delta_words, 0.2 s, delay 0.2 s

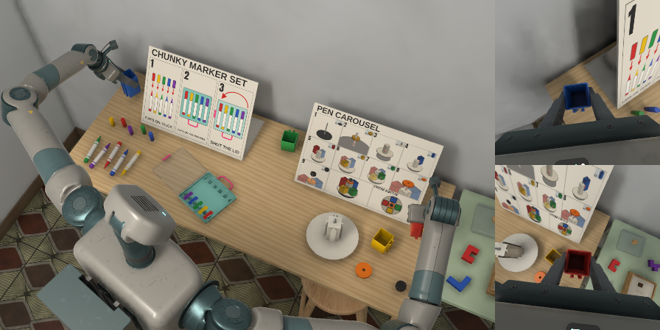R 453 1573 814, 6 92 39, 99 0 -14, 51. L -499 1674 1467, 39 87 31, 63 0 -78, 51. Base. Camera 1775, -3 84 54, 100 4 0

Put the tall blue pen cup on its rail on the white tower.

R right 0 tipaway 0 close 10 L right 2 up 106 near 42 cw 2 close 10 B500500500
